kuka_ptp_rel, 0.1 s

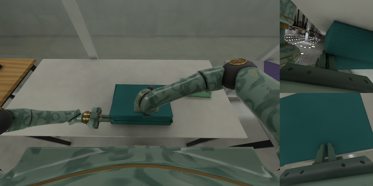R joints 75 15 -112 111 76 -92 136, 338 -31 142, 25 -1 -97, -2 -100 0, 11. L joints 48 46 -113 72 -148 -70 44, 307 157 91, -1 -99 -15, 100 0 -1, 6. Torso joints 467. Base. Head 0 57. Camera 100 0 691, 54 0 -84, 0 -100 0

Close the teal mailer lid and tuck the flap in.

L: PTP_REL {A1 -0.01, A2 0.05, A3 0.00, A4 0.08, A5 -0.02, A6 0.04, A7 -0.05}
L: GRIP(9.1)
